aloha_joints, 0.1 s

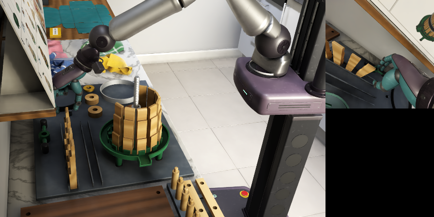R joints -19 51 -14 71 22 23 -13, 731 135 146, 0 0 -100, 99 15 0, 38, tips 15 20 124, 24 74 126, 6 73 125, -9 40 66, -21 39 60. Torso joints 752. Base. Camera 630 1134 791, -16 -83 -54, -99 14 7
[-0.326, 0.883, -0.252, 1.242, 0.389, 0.402, -0.230, 0.40, 0.015, 0.020, 0.124, 0.024, 0.074, 0.126, 0.006, 0.073, 0.125, -0.009, 0.040, 0.066, -0.021, 0.039, 0.060, 0.752, 0.000, 0.000, 0.000]

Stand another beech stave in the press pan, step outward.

[-0.339, 0.885, -0.258, 1.238, 0.386, 0.404, -0.220, 0.31, 0.015, 0.025, 0.124, 0.024, 0.068, 0.126, 0.006, 0.069, 0.126, -0.009, 0.040, 0.066, -0.021, 0.039, 0.059, 0.752, 0.000, 0.000, 0.000]
